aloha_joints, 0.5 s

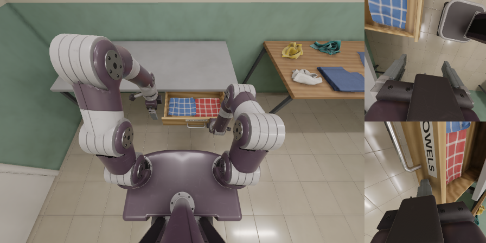R joints 3 26 70 92 0 -45 -93, 413 -210 732, 59 -4 -80, 80 0 60, 0. L joints -7 21 3 123 0 33 -84, 387 150 944, 1 0 -100, -100 1 -1, 94. Torso joints 670. Base. Head 0 62. Camera 3 0 1527, 47 0 -88, 0 -100 0
[-0.115, 0.359, 0.050, 2.148, 0.007, 0.580, -1.468, 1.00, 0.059, 0.460, 1.220, 1.602, 0.003, -0.778, -1.624, 0.00, 0.670, 0.000, 0.000, 0.000, 0.001, 1.083]

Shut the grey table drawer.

[-0.116, 0.360, 0.050, 2.147, 0.007, 0.580, -1.467, 1.00, 0.050, 0.611, 1.166, 1.384, 0.007, -0.834, -1.611, 0.00, 0.670, 0.000, 0.000, 0.000, 0.001, 1.083]
